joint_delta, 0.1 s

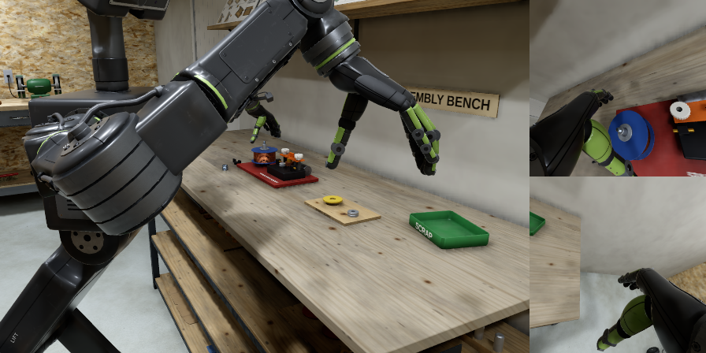R joints 99 52 -63 103 -105 98 -134, 500 -247 293, 0 0 -100, 100 0 0, 96, tips 15 -12 123, 21 106 124, 4 106 125, -13 107 122, -28 104 102. L joints 95 115 -87 81 71 -64 27, 217 779 116, 0 0 -100, -52 -85 0, 96, tips 15 29 113, 21 -121 115, 4 -123 115, -13 -123 112, -28 -115 95. Torso joints 388. Base. Camera 428 -825 435, -13 95 -27, 99 13 -1

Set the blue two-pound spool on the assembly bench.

Rt500500500 L499508449504501550515500t500492505i500505503m500508506r500506504l500502502 B500500500
